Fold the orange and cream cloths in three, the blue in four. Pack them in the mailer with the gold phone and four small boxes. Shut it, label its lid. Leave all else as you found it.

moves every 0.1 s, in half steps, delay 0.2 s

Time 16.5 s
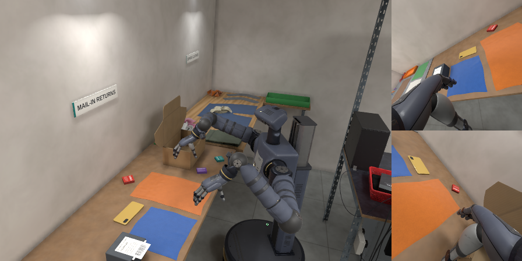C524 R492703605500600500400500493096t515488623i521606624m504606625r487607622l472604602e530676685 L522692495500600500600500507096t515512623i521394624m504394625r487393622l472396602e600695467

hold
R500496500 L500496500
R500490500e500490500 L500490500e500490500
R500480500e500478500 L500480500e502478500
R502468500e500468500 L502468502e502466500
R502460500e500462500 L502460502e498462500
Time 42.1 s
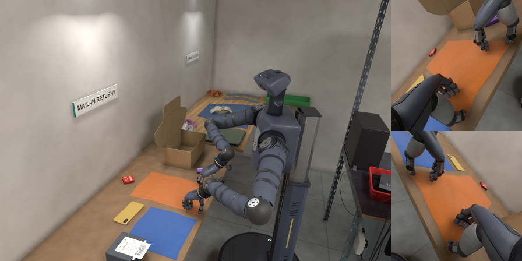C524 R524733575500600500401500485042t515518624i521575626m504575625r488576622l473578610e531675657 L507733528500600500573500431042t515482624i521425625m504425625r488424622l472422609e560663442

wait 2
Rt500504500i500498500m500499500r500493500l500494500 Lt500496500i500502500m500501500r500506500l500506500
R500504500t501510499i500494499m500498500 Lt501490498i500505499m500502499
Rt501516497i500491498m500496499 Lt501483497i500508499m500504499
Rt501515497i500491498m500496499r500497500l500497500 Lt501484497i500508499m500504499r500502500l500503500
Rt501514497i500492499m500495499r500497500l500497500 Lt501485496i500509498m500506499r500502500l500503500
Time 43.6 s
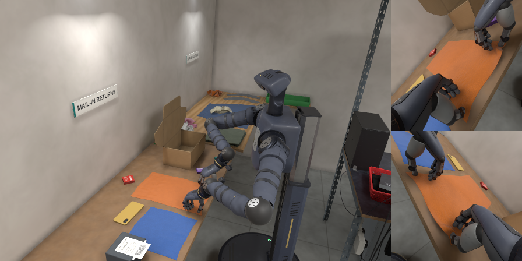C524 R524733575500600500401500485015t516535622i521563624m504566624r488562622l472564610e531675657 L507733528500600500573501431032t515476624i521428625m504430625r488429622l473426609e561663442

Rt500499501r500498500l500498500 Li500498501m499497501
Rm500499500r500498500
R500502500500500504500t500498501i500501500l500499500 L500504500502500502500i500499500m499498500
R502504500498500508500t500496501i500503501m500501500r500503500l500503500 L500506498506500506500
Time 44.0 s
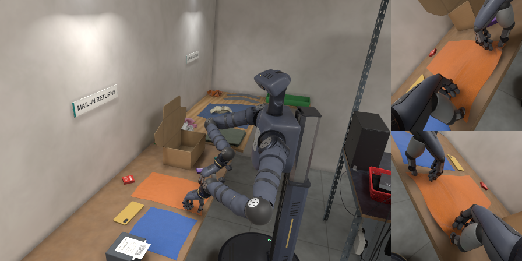C524 R524733575500600500401500485013t516535623i521562624m504565625r488561622l472562610e531675657 L507733528500600500573501431034t515477624i521427626m504429626r488429622l473426609e561663442

R502504500498500508500t499493501i500504501m500502500r500506500l500506500 L502506498506500508500t499502500i500500499m500499500
Rt499492501i500504500r500507500l500507500 Li500502500m501501500
R500506500t499491501i500502500 Lm501502500
Rt500491501 Lt500502501i500502500
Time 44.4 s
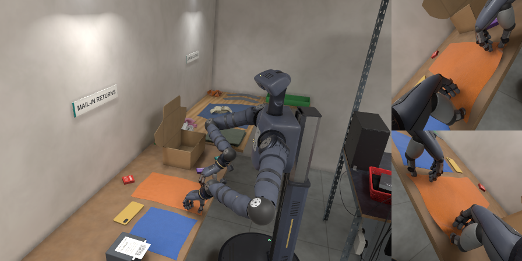C524 R524733575495600499401495485017t515533623i521565625m504566625r488565622l472567610e531676657 L508733528496600504572506431036t515477624i521427625m504427626r488429622l473426609e562663441

R500506502500500500500t500491502
Rt500490502
hold
R500508500t500491502
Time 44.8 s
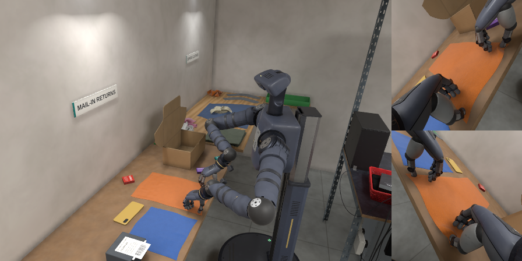C524 R524733575495600499401495485021t515530623i521566625m504566625r488567622l472569610e531676657 L507732528496600504572505431034t515478624i521429626m504429626r488429622l473426609e562663441

Rr500499500l500498500 Lt500501501i500501500m500501500r500501500
Rt500499501i500499500r500494500l500494500 L498506498t500497500i500502500r500506500l500507500
Rt501509498i500495499m500498500 Lt501488498i500506499m500504499r500507500
Rt502518494i500490497m500495498 Lt501493498i500503499m500502499l500506500
R498506502t503522492i500488496m500493498r500498500 Lt501487497i500506499m500504499r500503500l500503500
R496504500t502514495i500492498r500498500l500499500 Lt500504501i500499501m500500501r500497500l500497500
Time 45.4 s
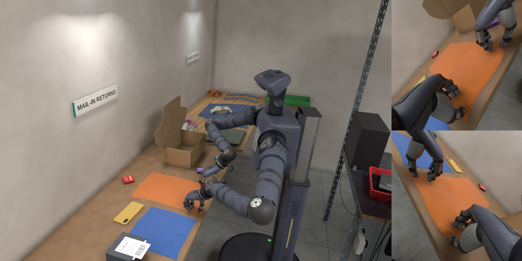C524 R525733575495600499401495485012t515536622i521561624m504564625r488562622l472563610e531676657 L508733528496600503573505431023t515470624i521434625m504432625r488435622l473433609e562663441

R498502500t500499501i500500501m500499500r500498500l500498500 L500504502t500505501m500499500r499500500l500500499
R500504500t500497502m500500501r500498500 Lt500501501i500501500m500501500r500503500l500503500
R500506500t499496502i500501501r500497500l501497500 L502506500t500499500
Rt499495502 Lt500506502i500499500m500500501r500497500l500497500
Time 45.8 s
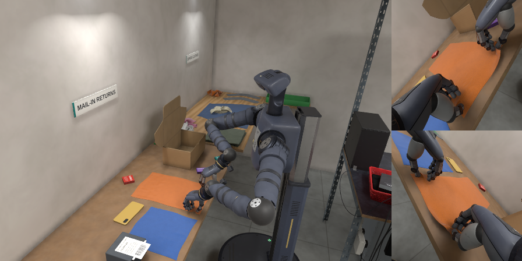C524 R524734575495600499401495485002t516542620i521557624m504561624r488560622l472562610e531676657 L507733528496600504572506431021t515469623i521434626m504432625r487435622l472433609e562663442

R498500500500500500500t499494502i500502501m500501501l500498500 L498500500t500508502
Rr500499500 Lt500510502m500499500l500495500
Rm500500501 Lt500509501r500498500
Rl500499500
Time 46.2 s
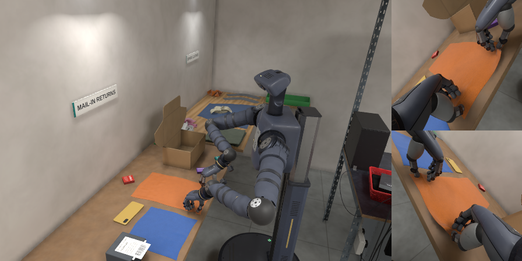C524 R524733575494600499401494485006t516539622i521559624m504561624r488557622l472559610e531676657 L507733528496600504572506431024t515472624i521433625m504433626r487433622l472431609e562663441

Rt500498501
Rt500498501r500499500
Rt500497501
Rt500505499i500496499m500498499
R500504500t502516494i500491497m500495498
Rt503524490i499487495m500493497 Lt499502501
